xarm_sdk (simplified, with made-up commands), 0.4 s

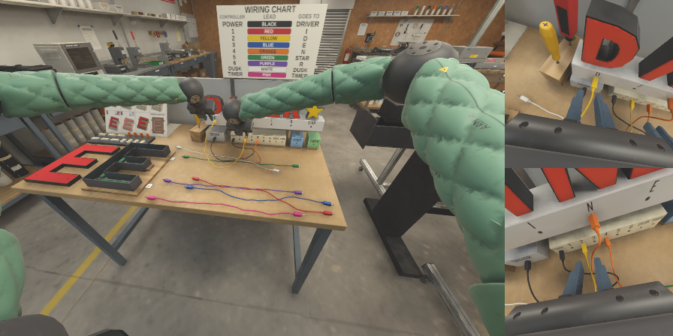R 897 163 982, 65 -4 -76, -7 -100 0, 21. L 918 343 1044, 64 4 -76, 6 -100 0, 21. Base. Head 8 38. Camera 151 17 1372, 77 11 -63, 14 -99 0
right.set_servo_cartesian([897.3, 163.4, 982.2, 179.9, -40.4, -3.8])
right.set_gripper_position(161)
left.set_servo_cartesian([918.5, 342.9, 1043.7, 179.9, -40.2, 3.3])
left.set_gripper_position(161)
base.move(0.0, 0.0, 0.0)
head.move(8.1, 38.1)

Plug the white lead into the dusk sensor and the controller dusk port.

right.set_servo_cartesian([852.9, 123.3, 1007.2, 179.8, -40.1, -26.8])
left.set_servo_cartesian([866.7, 389.6, 1037.3, 180.3, -39.9, 19.6])
base.move(0.2, 0.0, 0.0)
